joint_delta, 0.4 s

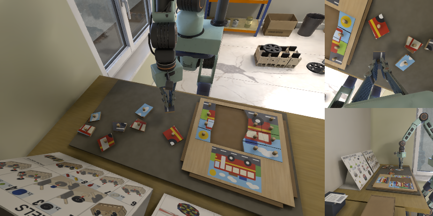R joints 12 27 15 122 -12 32 -27, 435 9 90, 1 1 -100, 63 -78 0, 11. Torso joints 368. Base. Camera 825 151 576, -57 -25 -78, -32 94 -7

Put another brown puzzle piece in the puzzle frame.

R407487457515539495698489
